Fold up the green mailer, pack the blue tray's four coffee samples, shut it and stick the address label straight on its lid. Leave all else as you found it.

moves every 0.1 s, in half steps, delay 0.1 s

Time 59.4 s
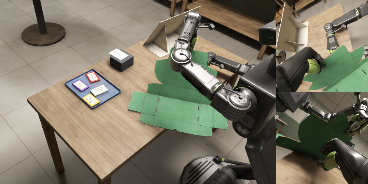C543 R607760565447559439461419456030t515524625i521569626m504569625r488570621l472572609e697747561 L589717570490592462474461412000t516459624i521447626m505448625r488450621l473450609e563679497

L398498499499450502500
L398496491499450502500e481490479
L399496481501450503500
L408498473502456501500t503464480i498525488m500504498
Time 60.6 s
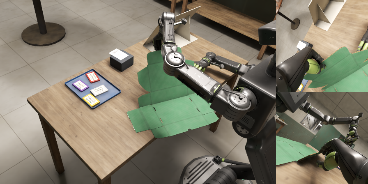C543 R607760565447559439461419456030t515524625i521569626m504569626r488570621l472572609e697748561 L555717568512592463528461412000t516460624i521448626m505448625r488449622l472449609e555678489

L413506435500446500500e456500440
L423500438500452500500
L454496460499470502500
hold
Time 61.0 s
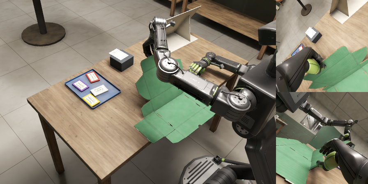C543 R607760565447559439461419455030t515524625i521569626m504570626r488570621l472572609e697748562 L539719556524592470557461427000t516460624i521448626m505448625r488449622l472449609e546678477

hold
hold
hold
hold
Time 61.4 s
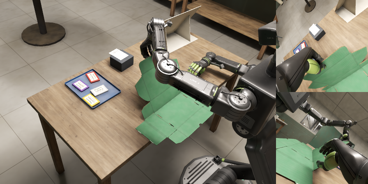C543 R607760565447559439461419456030t515524625i521569626m504570626r488570621l472572609e697748562 L537718555525592471560461430000t516460624i521448626m505448625r488449622l472449609e545678476

L501500496
Li498523488m499503499r501506497l502504498
hold
hold
